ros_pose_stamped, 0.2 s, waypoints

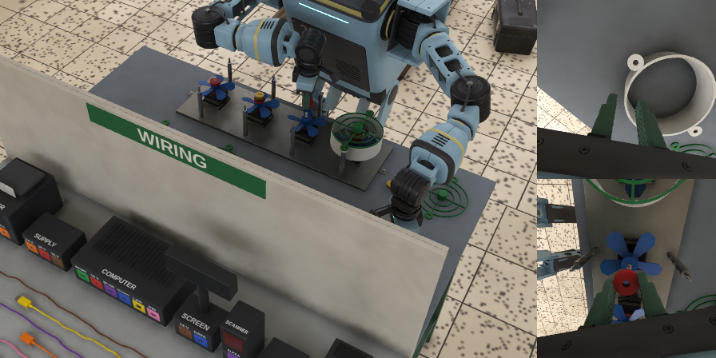R 300 60 159, -9 -4 -99, 93 36 -10, 31. L 563 512 99, 0 0 -100, -75 -66 0, 26. Base. Camera 1610 856 1445, -56 -40 -73, -59 81 1
right_pose: {position: {x: 0.3001, y: 0.0602, z: 0.1590}, orientation: {x: -0.565, y: -0.823, z: 0.043, w: 0.027}}
right_gripper: {position: 0.0309}
left_pose: {position: {x: 0.5630, y: 0.5125, z: 0.0992}, orientation: {x: -0.911, y: 0.412, z: 0.002, w: 0.001}}
left_gripper: {position: 0.0259}
base: {forward: 0.0000, left: 0.0000, turn_left: 0.000}

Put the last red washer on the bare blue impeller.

right_pose: {position: {x: 0.3010, y: 0.0595, z: 0.1516}, orientation: {x: -0.565, y: -0.824, z: 0.041, w: 0.028}}
right_gripper: {position: 0.0279}
left_pose: {position: {x: 0.5629, y: 0.5125, z: 0.0992}, orientation: {x: -0.911, y: 0.412, z: 0.002, w: 0.001}}
base: {forward: 0.0000, left: 0.0001, turn_left: 0.000}
